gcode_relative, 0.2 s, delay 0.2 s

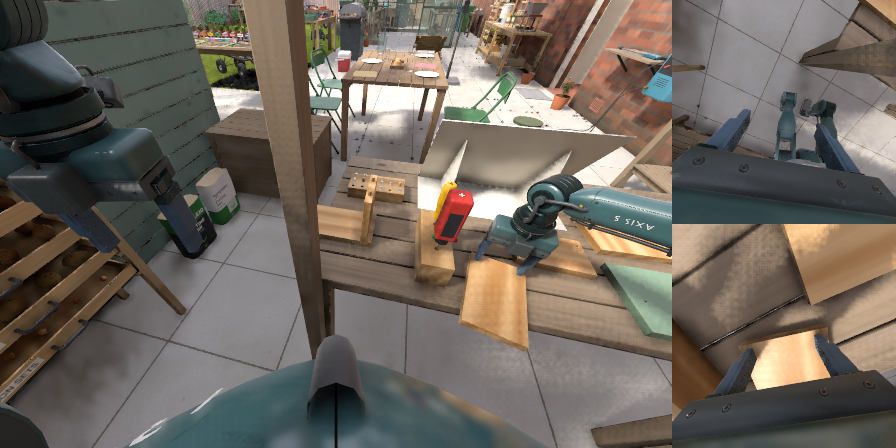R 466 -393 30, 3 -1 -100, -47 -88 0, 82. L 297 218 294, 0 -1 -100, 0 -100 1, 89. Base. Head 0 44. Camera 109 3 501, 72 0 -69, 0 -100 0

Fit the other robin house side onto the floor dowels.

T1 G91 G1 X-3.3 Y-4.4 Z0.9 A-0.2 B0.0 C-2.4 S81.6
